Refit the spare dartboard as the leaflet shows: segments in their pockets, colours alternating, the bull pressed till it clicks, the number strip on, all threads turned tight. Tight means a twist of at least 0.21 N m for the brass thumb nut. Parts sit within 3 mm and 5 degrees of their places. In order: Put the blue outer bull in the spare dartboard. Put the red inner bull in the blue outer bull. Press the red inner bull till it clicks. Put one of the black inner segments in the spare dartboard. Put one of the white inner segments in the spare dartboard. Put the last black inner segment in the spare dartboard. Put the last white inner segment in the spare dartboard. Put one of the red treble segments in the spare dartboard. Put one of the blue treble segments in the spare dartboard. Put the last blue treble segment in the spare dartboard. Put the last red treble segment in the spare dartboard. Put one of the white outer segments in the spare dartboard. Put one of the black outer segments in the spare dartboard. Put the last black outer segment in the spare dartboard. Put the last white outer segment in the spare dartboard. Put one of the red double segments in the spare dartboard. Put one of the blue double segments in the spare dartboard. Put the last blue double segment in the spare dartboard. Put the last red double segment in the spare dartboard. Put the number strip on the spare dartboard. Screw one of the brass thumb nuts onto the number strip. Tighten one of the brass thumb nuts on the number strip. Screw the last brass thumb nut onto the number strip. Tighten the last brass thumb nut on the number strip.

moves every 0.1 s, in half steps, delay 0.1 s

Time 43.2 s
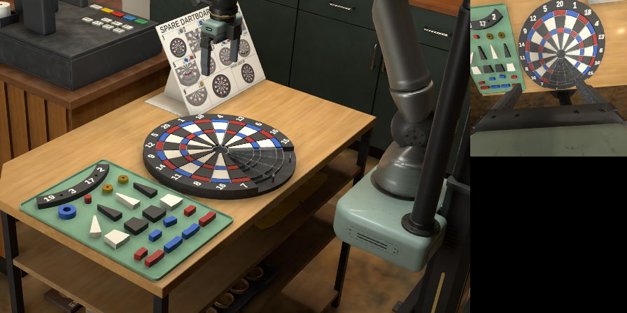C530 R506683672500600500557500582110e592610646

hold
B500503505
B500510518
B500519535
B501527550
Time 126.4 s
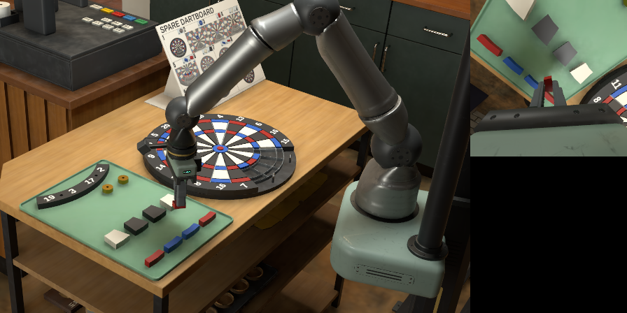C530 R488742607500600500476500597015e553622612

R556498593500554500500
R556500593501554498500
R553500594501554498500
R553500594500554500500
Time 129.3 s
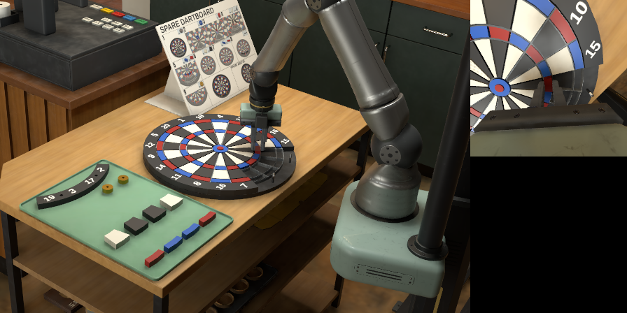C530 R536750689501600500600499502015e563620640

hold
hold
R500500500500500500510
R500500500500500500506
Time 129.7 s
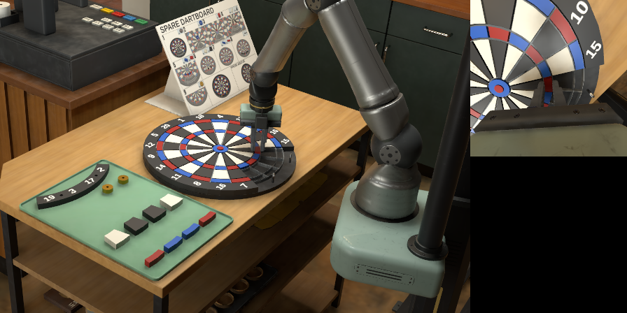C530 R536750689501600500600499502016e563621640

hold
hold
R500494500
R498480499
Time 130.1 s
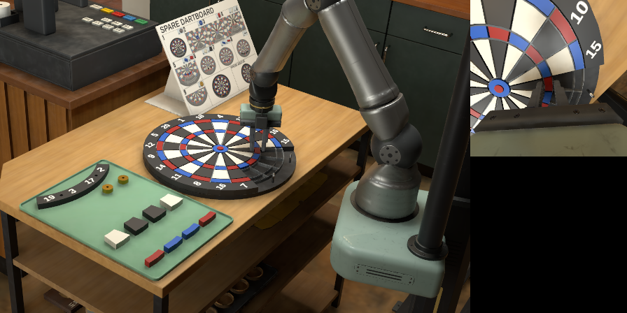C530 R536750689501600500600499502021e563621640

R488468486499502502531
R474464469499508502500
R458472452500514500500
R443486435501516498500
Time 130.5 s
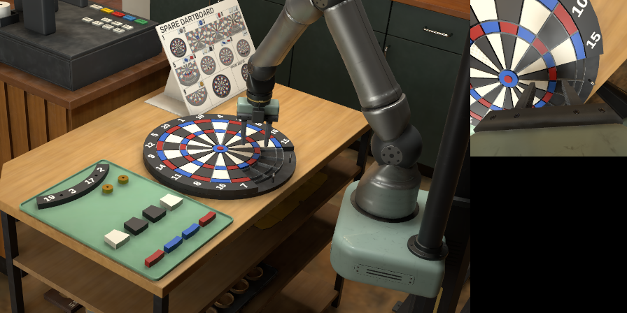C530 R532744685500600500600500498052e565618636

R436494425500518500500
R433498422500520500500
R432500424500520500500
R432502424500518500500
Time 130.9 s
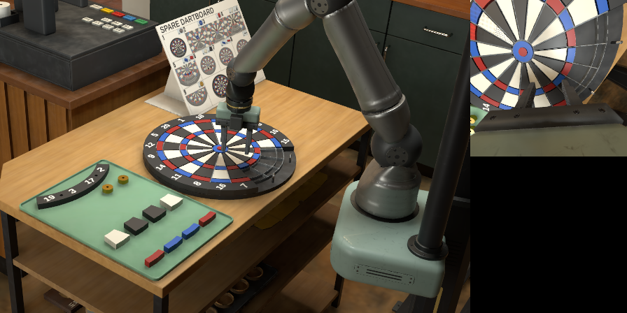C530 R518742669500600500599500484052e562617625

R433500422500518500500
R433500422500520500500
R431500423499520502500
R432500424499520502500
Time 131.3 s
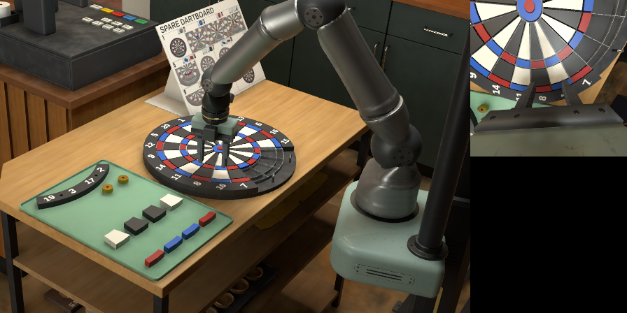C530 R503742652501600500595500469052e556620615

R433502422500520500500
R433502422500518500500
R437506428499518502500
R446514438499520502500
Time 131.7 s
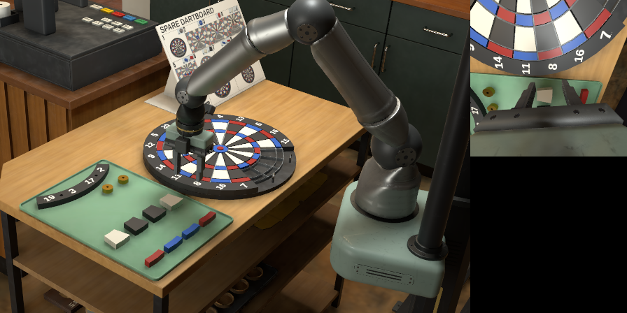C530 R489743634500600500590500456052e551624605

R459524454500518500500
R473532471500514500500
R487532484499508502500
R496524494499504502500
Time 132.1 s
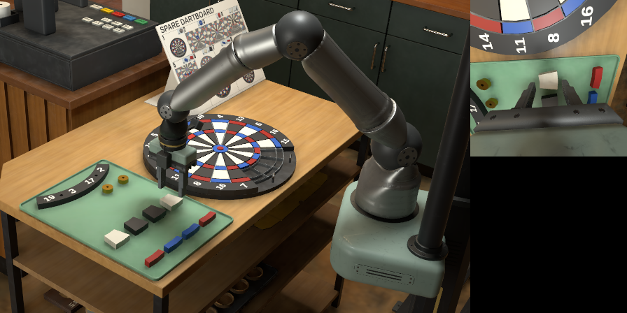C530 R481749625500600500584500445052e545631598

R500514500
hold
hold
hold
R500506500
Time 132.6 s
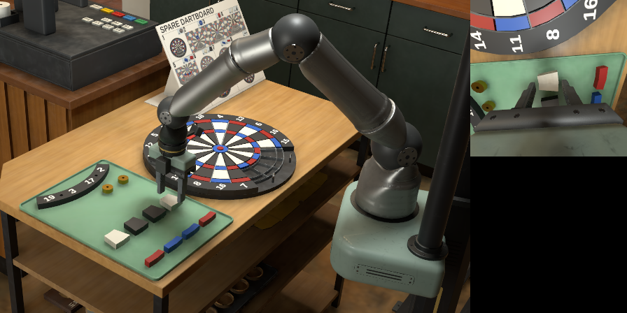C530 R480751625500600500583500444052e543632598

R500514500500502500500
R500514500
R500510500
R502506501
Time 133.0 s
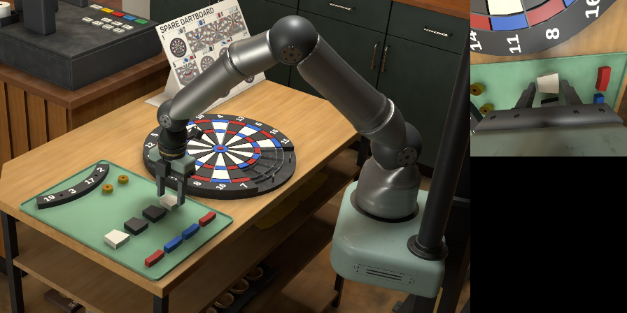C530 R480753625500600500582500443052e542633598

R500504500
R500502500
hold
R500500500500500500460
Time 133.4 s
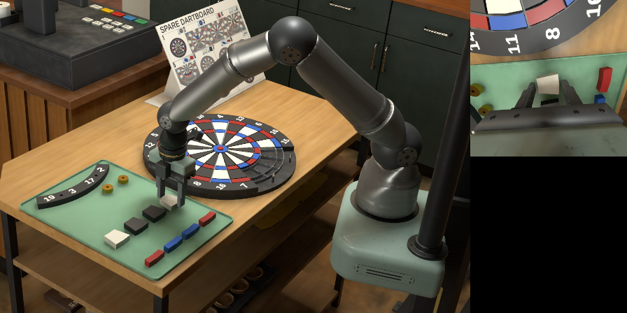C530 R481754625500600500582500443052e541634598

R500500500500500500460
R500500500500500500460
R500500500500500500490
R500498500500500500490
R500486500500500500490
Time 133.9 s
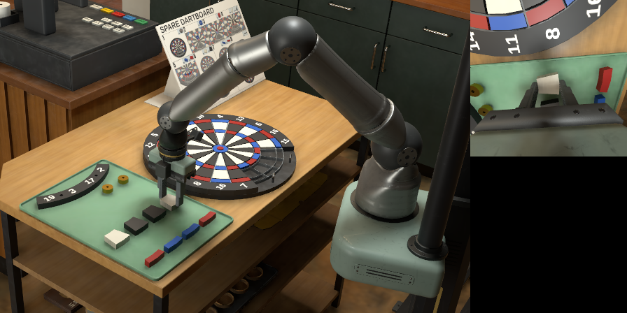C530 R481754625500600500582500443042e541634598

R504470502
R513456510500504500500
R528448521500508500500
R551456539500510500500
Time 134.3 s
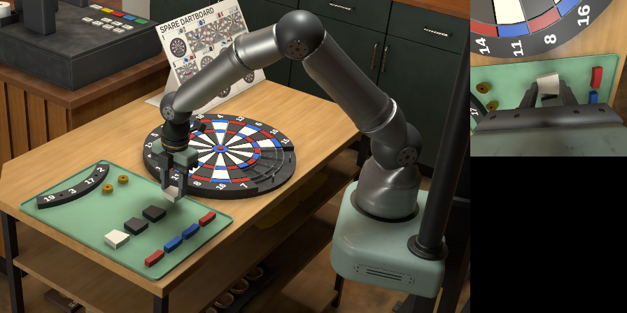C530 R483747627500600500581500442042e545630598

R573472553499512497500
R583486561499514497500
R585496562500514500500
R585500562500514500500
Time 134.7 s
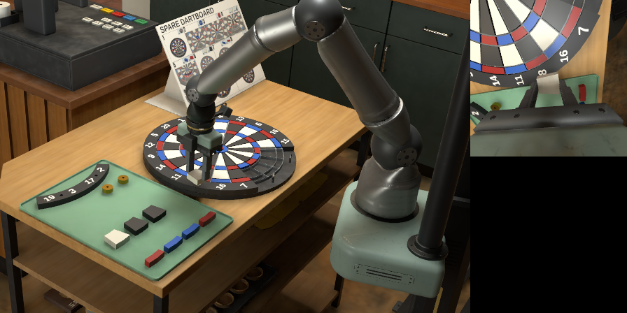C530 R499741638500600500575500434042e554622603

R585500562501512498500
R585500562501512498500
R583500559500514500500
R577502554500514500500
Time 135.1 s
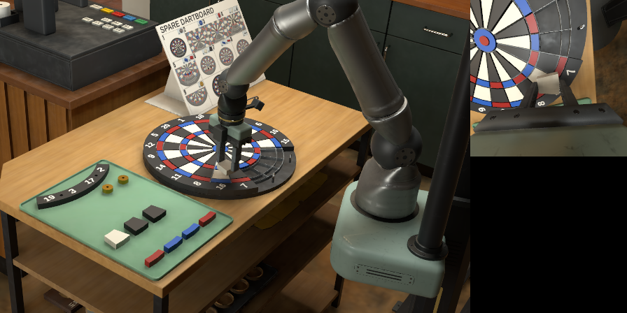C530 R517742652500600500569500427042e562616610

R563504546501512498500
R544514534501510498500
R529522523500508500500
R517524511500506500500
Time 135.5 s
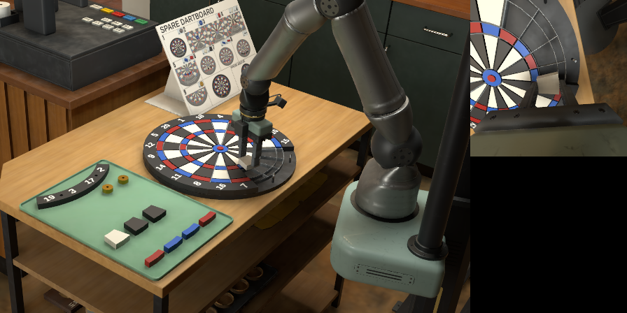C530 R530744661500600500562500421042e565614616

R505518504
R498510499
hold
R500500500
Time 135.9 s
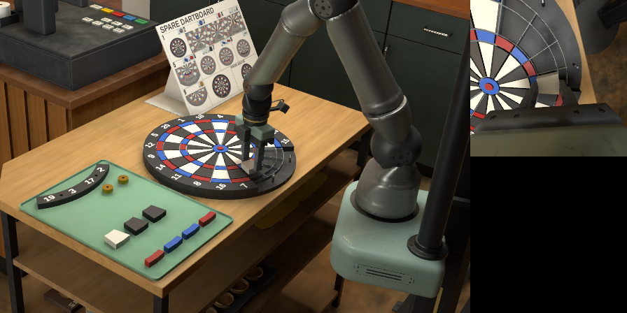C530 R531747662500600500560500420042e563616618

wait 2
R500506500
R500512500
R500514500
R500512500
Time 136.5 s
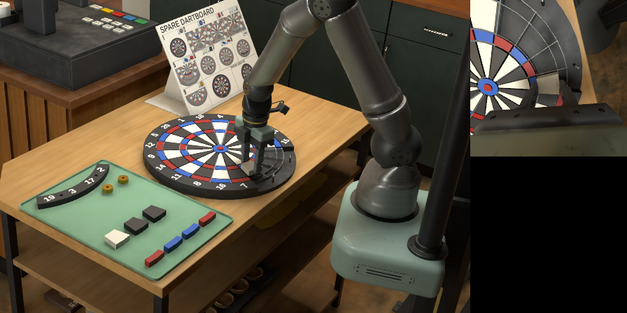C530 R531748662500600500560500420042e562617618

R501508498
R501506498
R500504500
hold
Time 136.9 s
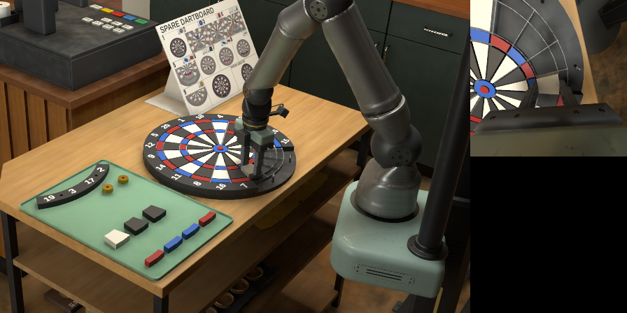C530 R531750662500600500560500420042e560617619

hold
hold
R500500500500500500510
R500500500500500500506
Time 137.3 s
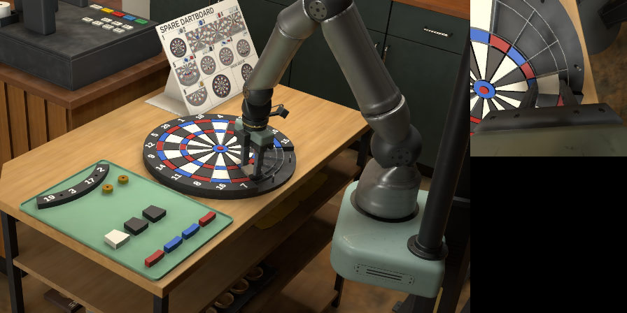C530 R531751662500600500560500420042e560618619

hold
hold
R498492499
R496478498
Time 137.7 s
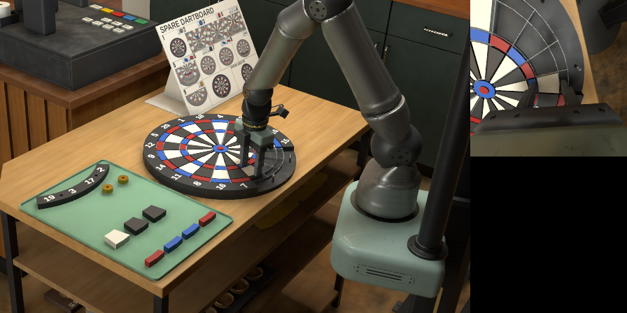C530 R531751662500600500560500420048e560618619

R486468487500498500504
R469466472500496500500
R447472456500492500500
R431486443500490500500
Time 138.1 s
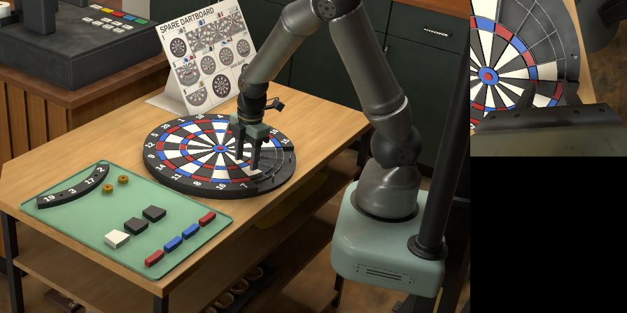C530 R526744658500600500562500422052e564615615

R420496433500488500500
R417500430500488500500
R417500430500488500500
R419500431500488500500
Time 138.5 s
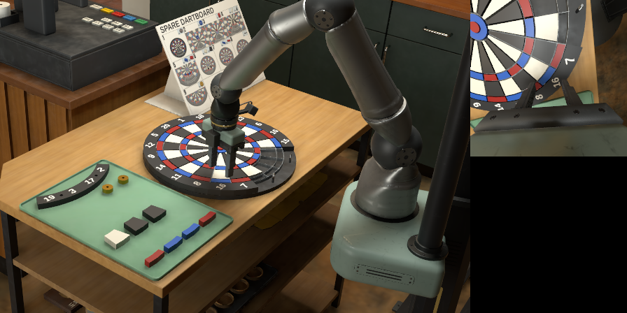C530 R508743643500600500569500427052e560618607

R417500430500488500500
R417500430500488500500
R417502430499488502500
R419502431499488502500
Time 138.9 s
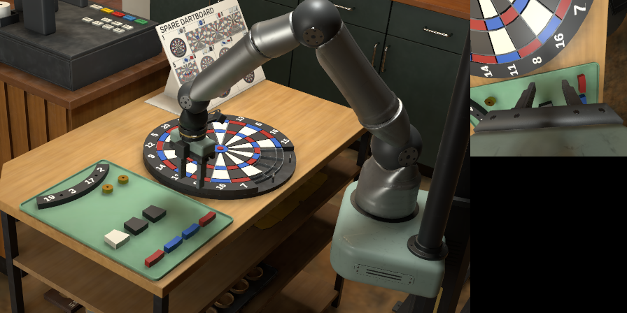C530 R490743627501600500575500434052e553624599

R425506436499488502500
R435512444500488500500
R450522459500490500500
R466532473499492502500
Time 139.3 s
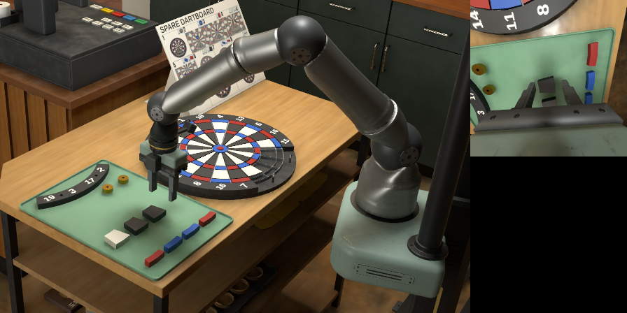C530 R475745614501600500581500441052e545632593

R482532486499494502500
R493526495
R499516497
hold
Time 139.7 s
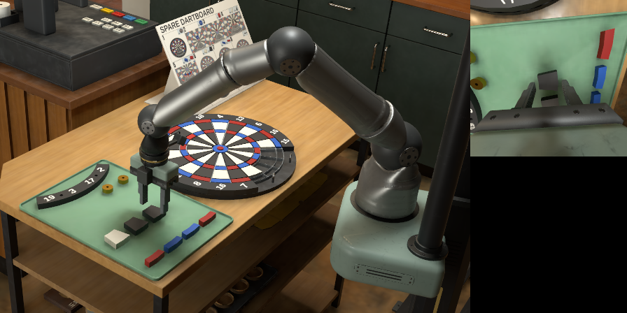C530 R471751611500600500583500444052e540637592

hold
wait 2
R499506502500502500500
R498514504
R499514502
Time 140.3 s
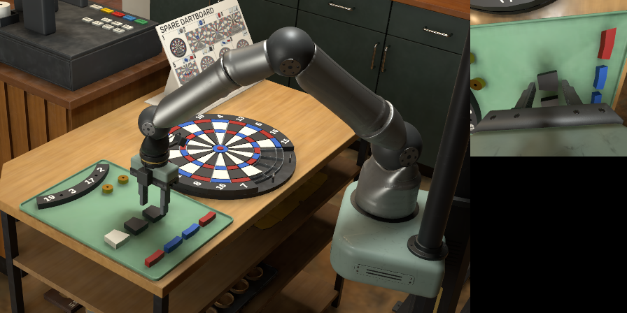C530 R471752612500600500582500443052e540637592

R500510500
R502506501
R500504500
R500502500
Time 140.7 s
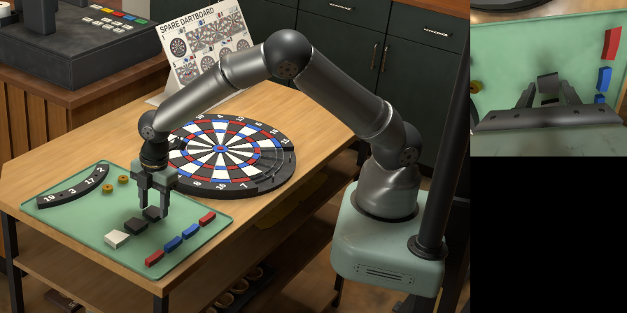C530 R471754612500600500582500443052e539639592

R500502500500500500460
R500500500500500500460
R500500500500500500460
R500500500500500500490
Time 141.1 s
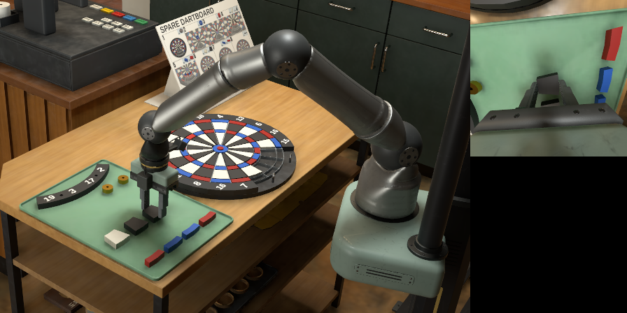C530 R471754612500600500582500443042e539639592

R500498500500500500490
R500484500500500500490
R503468503
R514454513
R528448525
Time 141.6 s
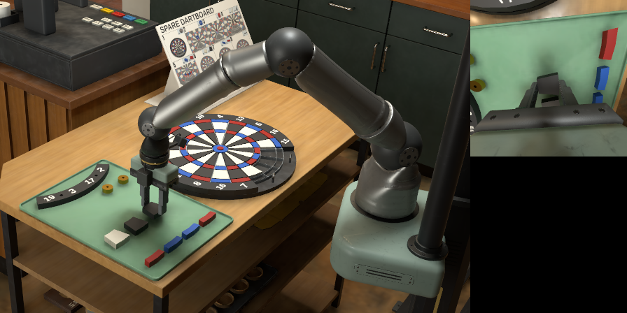C530 R471751612500600500582500443042e540637592

R551458543
R570474560
R581488571
R582496572
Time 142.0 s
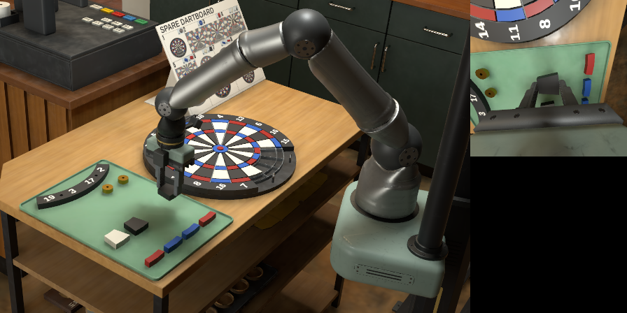C530 R482742621500600500582500443042e549627597

R583500570
R583500570
R582498572
R582500572
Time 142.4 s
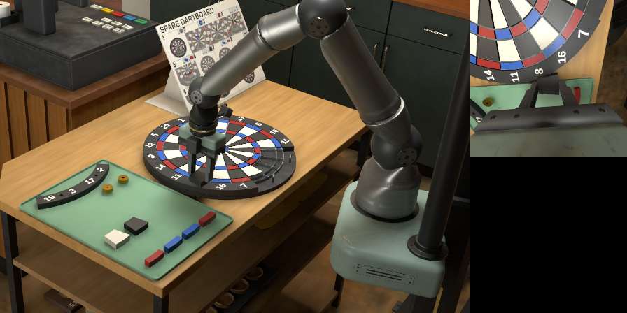C530 R500742637500600500582500443042e557620605

R581500571
R582500572
R582500572
R581500569
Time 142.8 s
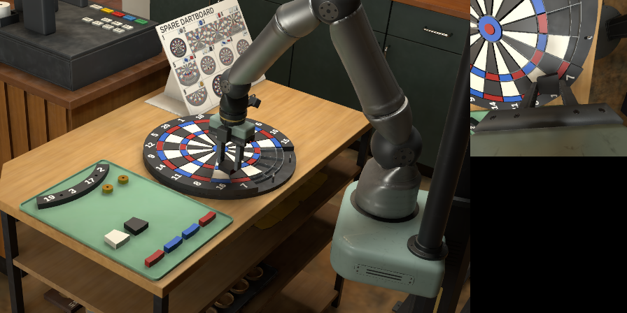C530 R518742653500600500582500443042e564615614

R571500563
R561504552
R545514538
R530524526
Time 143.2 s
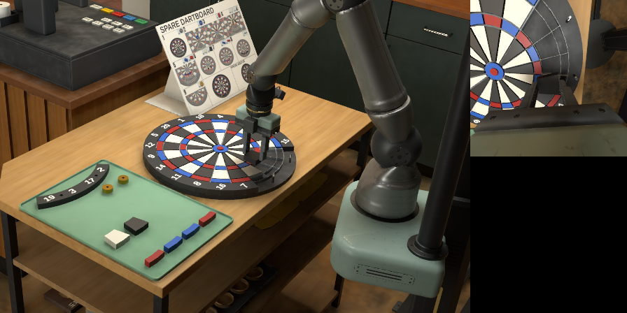C530 R534742666500600500582500443042e569613621

R514524513
R505518504
R500510500
hold
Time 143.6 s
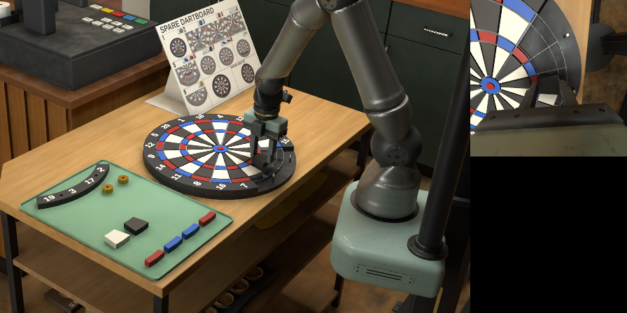C530 R538747670500600500582500443042e567615625

hold
R500506500
R501512498
R501514498
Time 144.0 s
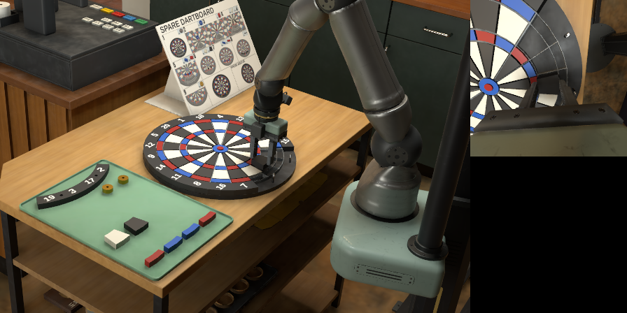C530 R538748670500600500582500443042e566615625

R498512499e487508499
R499508502
R500506500
hold
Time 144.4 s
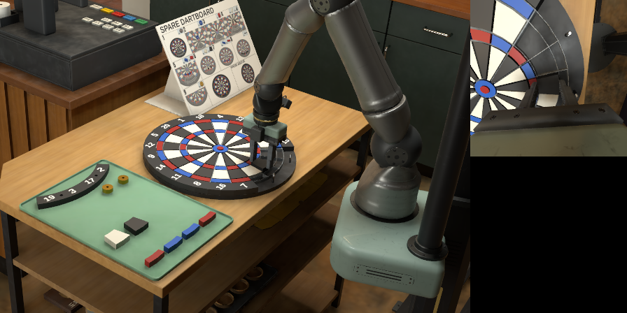C530 R538750670500600500582500443042e564616626

hold
hold
R500500500500500500510
R500500500500500500506
hold
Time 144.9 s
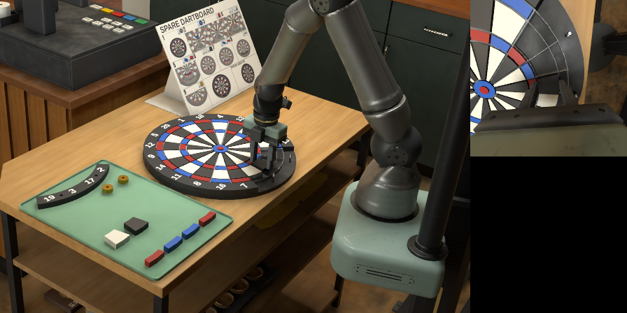C530 R538751670500600500582500443052e564617626

hold
R498492499
R497478497
R486468487500500500504
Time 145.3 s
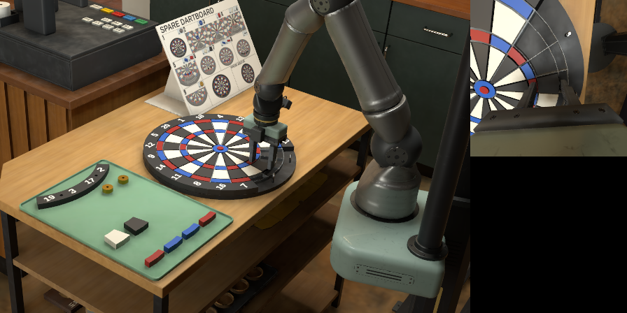C530 R538750670500600500582500443048e564616626

R469466472
R447472451
R431486436
R422496428
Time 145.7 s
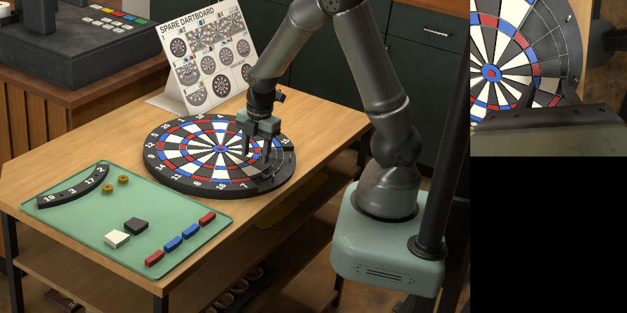C530 R531743663500600500582500443052e567614619

R420500423
R420500423
R419500424
R418500426
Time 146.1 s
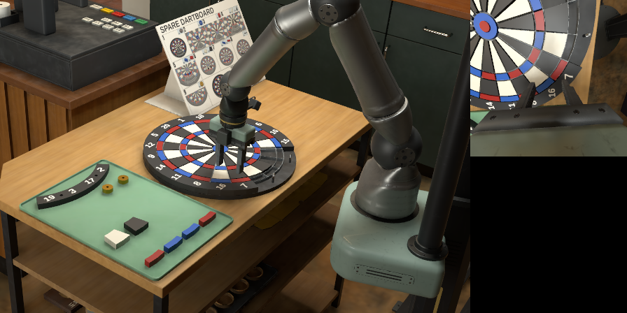C530 R514743647501600500582500443052e562617610

R419500424
R417500424
R419500424
R419502424
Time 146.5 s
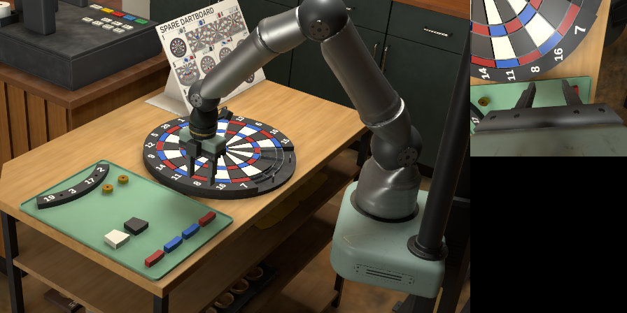C530 R496742630501600500582500443052e555622600

R419500424
R419500424
R419500424
R426506429
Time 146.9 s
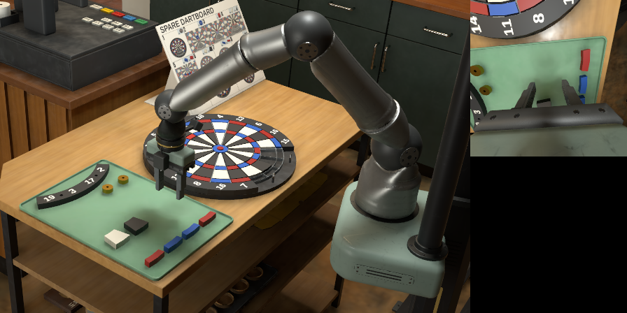C530 R478742613501600500582500443052e547630592

R436514440
R450524455
R466532468
R483532484
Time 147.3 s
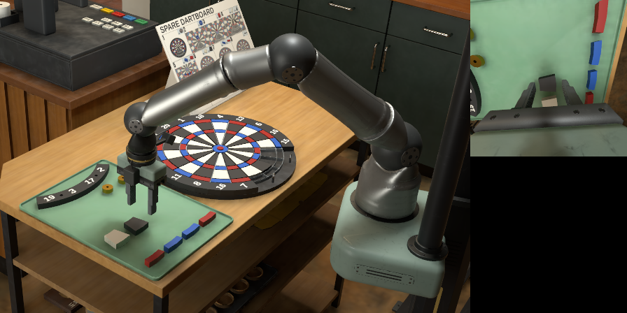C530 R464745600501600500582500443052e540640586

R493526495
R498516499
hold
hold
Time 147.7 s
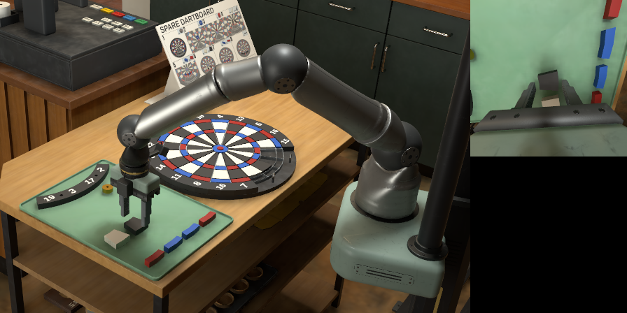C530 R461751598500600500582500443052e537644585

hold
hold
R502506501
R502514501
R502516501
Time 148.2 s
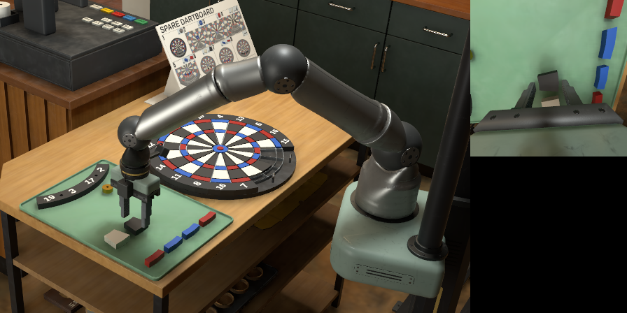C530 R462752598500600500582500443052e537644585

R502510501
R500506500
hold
hold
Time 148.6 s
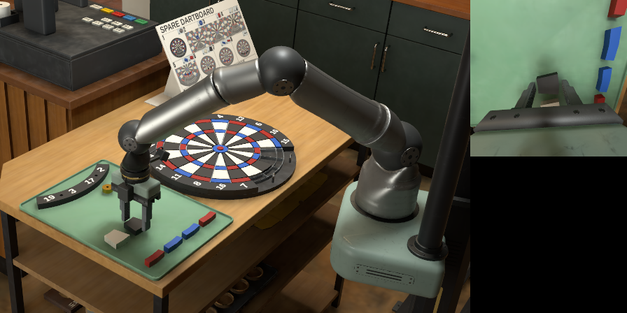C530 R462754598500600500582500443052e536645585

R500500500500500500460
R500500500500500500460
R500500500500500500460
R500500500500500500490
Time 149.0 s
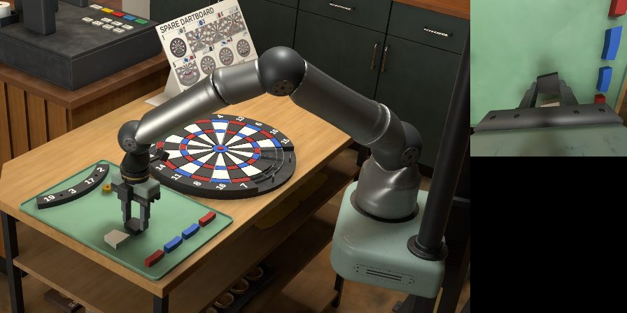C530 R462754598500600500582500443042e536645585

R500498500500500500490
R500486500500500500490
R503470503
R512454514500496500500
R525448528500492500500
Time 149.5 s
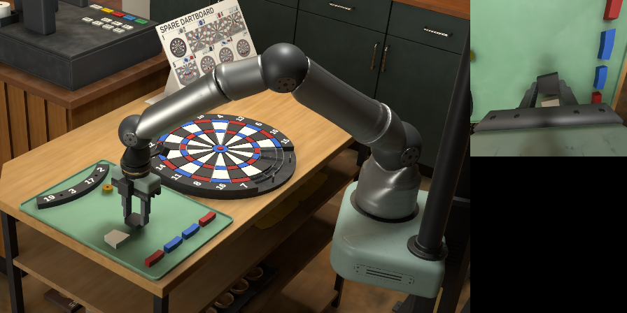C530 R462750599500600500582500443042e537644585

R544456549500488500500
R562472570500486500500
R570486580500486500500
R572496581501486498500
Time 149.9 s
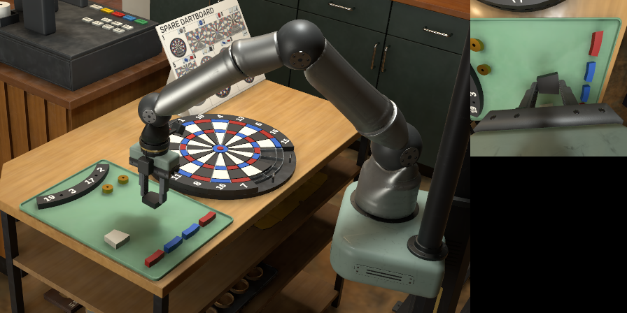C530 R473742611499600500587501451042e545633591

R573500579501486498500
R571500578500486500500
R572500581500486500500
R572500581501486498500
